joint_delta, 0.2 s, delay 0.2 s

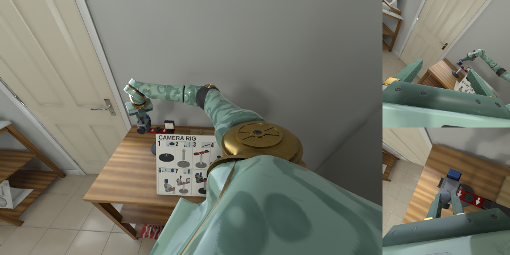R joints 78 60 -74 82 -146 90 29, 573 -467 263, 40 -24 -89, -53 -85 -1, 22. L joints -25 44 25 137 -86 43 -33, 367 251 344, 68 -73 -7, -64 -64 42, 110. Torso joints 456. Base. Head -63 38. Camera 68 -75 646, 36 -70 -62, -89 -46 0

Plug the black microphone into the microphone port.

R507503499504504512493478 L500500502501500500501500 B500500500 E501500
